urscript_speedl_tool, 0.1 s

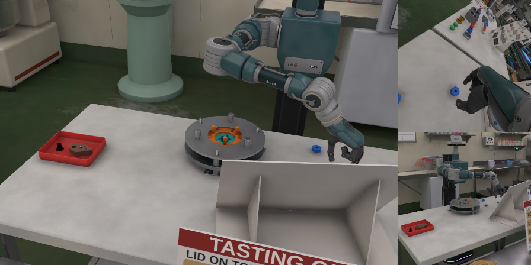R 424 648 915, -2 100 1, 94 2 -35, 27, tips 15 18 124, 15 76 125, 6 44 74, -10 40 66, -21 39 60. Base. Camera 718, 1 52 85, 100 -2 0

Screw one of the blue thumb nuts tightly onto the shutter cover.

speedl(in_tool([0.001, 0.027, 0.066, -0.08, -0.05, -0.06]), a=5)
rq_move(182)
set_thumb([0.000, 0.000, 0.000])
set_index([0.000, 0.000, 0.000])
set_middle([0.000, 0.000, 0.000])
set_ring([0.000, 0.000, 0.000])
set_little([0.000, 0.000, 0.000])
set_base([0.000, 0.000, 0.00])
